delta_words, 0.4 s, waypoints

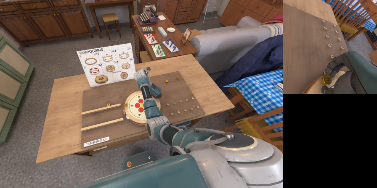R 101 683 421, 0 100 0, 94 0 -34, 28, tips 14 25 124, 24 69 126, 6 67 125, -10 42 57, -22 41 52. Base. Camera 763, 0 84 54, 100 0 0

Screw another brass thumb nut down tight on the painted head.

R down 1 near 2 ccw 53 open 3t500499500i500501500m501502500r500498507l501499506 B500500500
